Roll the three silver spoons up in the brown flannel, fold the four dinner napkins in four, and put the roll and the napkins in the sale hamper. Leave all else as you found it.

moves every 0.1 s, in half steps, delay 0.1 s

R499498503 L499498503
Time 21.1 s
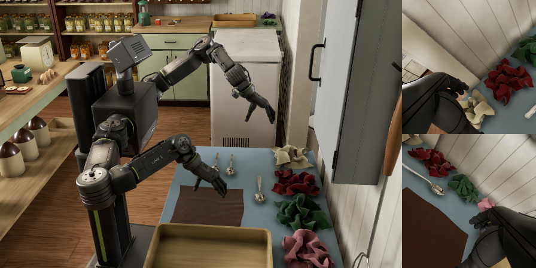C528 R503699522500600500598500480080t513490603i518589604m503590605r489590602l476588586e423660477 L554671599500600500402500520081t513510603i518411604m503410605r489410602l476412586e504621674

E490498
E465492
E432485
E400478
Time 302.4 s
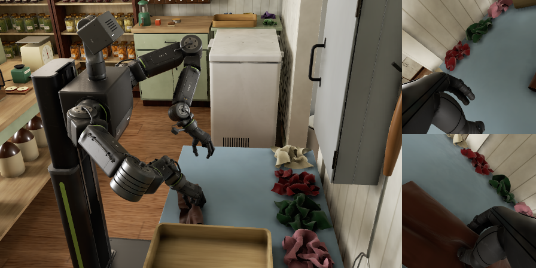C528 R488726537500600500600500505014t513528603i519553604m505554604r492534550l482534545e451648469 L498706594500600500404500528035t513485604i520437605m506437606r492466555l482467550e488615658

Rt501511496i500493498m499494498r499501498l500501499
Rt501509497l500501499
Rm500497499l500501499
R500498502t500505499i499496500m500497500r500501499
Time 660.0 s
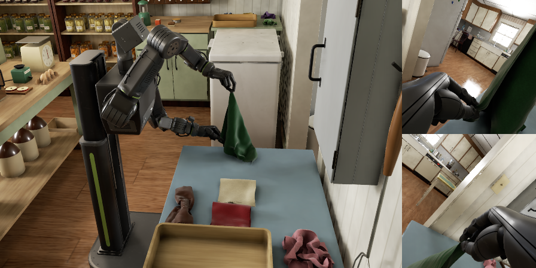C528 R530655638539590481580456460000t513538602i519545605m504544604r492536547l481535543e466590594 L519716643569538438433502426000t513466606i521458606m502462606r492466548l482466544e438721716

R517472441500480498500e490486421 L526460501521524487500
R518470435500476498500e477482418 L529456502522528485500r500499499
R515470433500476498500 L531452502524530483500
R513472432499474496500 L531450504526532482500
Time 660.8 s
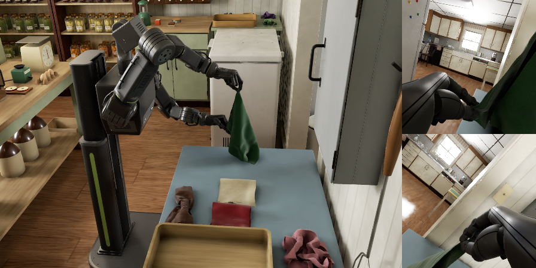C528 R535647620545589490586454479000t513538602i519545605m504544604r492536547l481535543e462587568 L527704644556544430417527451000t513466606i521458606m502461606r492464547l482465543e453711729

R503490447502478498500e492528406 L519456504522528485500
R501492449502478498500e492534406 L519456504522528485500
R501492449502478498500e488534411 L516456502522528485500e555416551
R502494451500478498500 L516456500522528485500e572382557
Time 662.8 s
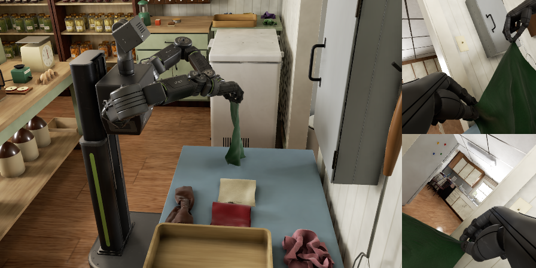C528 R531648592547586519581449531000t513538602i519545605m504544604r492536547l481535543e445614518 L533673648526570433432562539000t512465606i521458605m502461606r492464547l482465543e474638751

R473516491501474496500e476544471 L487452508526530484500
R469518494501474496500e476548471 L485448510526532482500
R467520494501474496500e479550475 L481448511526532482500
R465520496500474498500e479548477 L479448511526532482500e482472500
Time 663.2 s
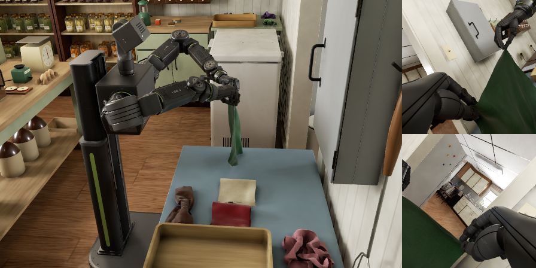C528 R528650591545585526575448540000t513538602i519545605m504544604r492536547l481535543e441621513 L532666649522576439445561557000t512465606i521458606m502461606r492464547l482465543e471629750

R467520496500474498500e479542481 L479452511526530482500
R467518498500476498500e482538484 L481456511524528485500
R472516500500480498500 L483464510521524487500e496502503
R478512501500484498500i499496498 L485470508515520490500e499508504
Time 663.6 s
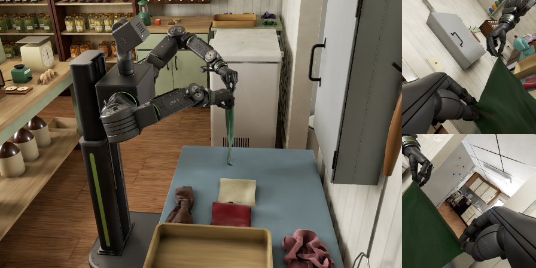C528 R523653590543585531569447550000t513538602i519546605m504544604r492536547l481535543e438628510 L529659651520582446461557572000t512465606i521458606m502461606r492464547l482465543e468625750

R486508500 Le501510504
R492504501
hold
hold
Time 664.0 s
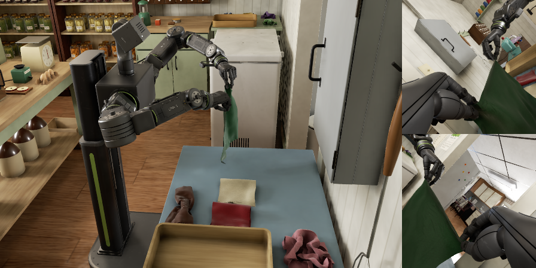C528 R520655591541584534564446555000t513538602i519546605m504544604r492536547l481535543e436631508 L527655652519585450470553579000t512465606i522457606m502461606r492464547l482465543e468626750

L498498502500500500500
hold
hold
L498498500
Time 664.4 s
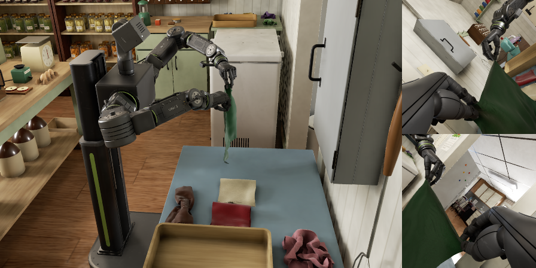C528 R520655591541584534564446555000t513538602i519546605m504544604r492536547l481535543e436631508 L527655652519585451470553579000t512465606i522457606m502461606r492464547l482465543e468626750

hold
hold
hold
R497504496500500500500 L497504496
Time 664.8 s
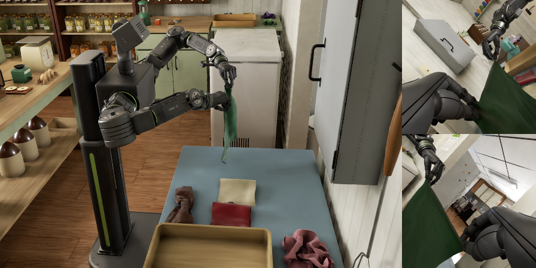C528 R520655591541584534564447555000t513538602i519546605m504544604r492536547l481535543e436631508 L527655652519585451470553579000t512465606i522457606m502461606r492464547l482465543e468626750

R499512494 L497510494
R501520490 L499518490e514512496
R502526488500500502500 L500524488e518516496
R504532487 L504530487500502500500e522520495
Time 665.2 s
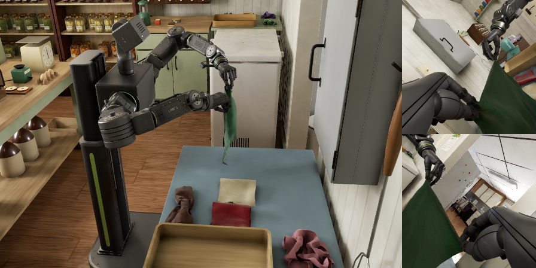C528 R520656590541584535564446555000t513538602i519546605m504544604r492536547l481535543e436632508 L527656651519585451470553579000t512465606i522457606m502461606r492464547l482465543e468626750

R507534489 L509532489e522520495
R517536492 L519536489e527524492
R529538492498500502500 L529536492500500500500e533528488
R543538492496500503500e539504509 L543540490502500500500e542532482
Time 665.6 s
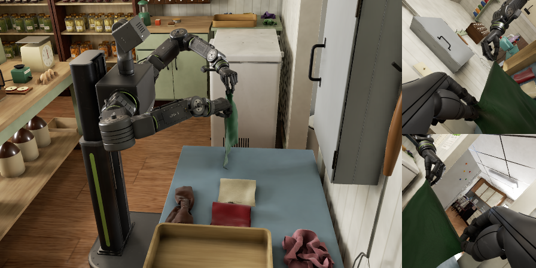C528 R521661588540585535565447555000t513538602i519546605m504544604r492536547l481535543e436634508 L529661649518585451470553580000t512465606i522457606m502461606r492464547l482465543e472629749

R555540489e546506510 L553542491e546536480
R559542490496500503500e550508514 L559544490502500502500e551538475
R561544490e552510515 L561544490e549538473
R561544492498498502500e552514515 L559544492502498502500e547538472
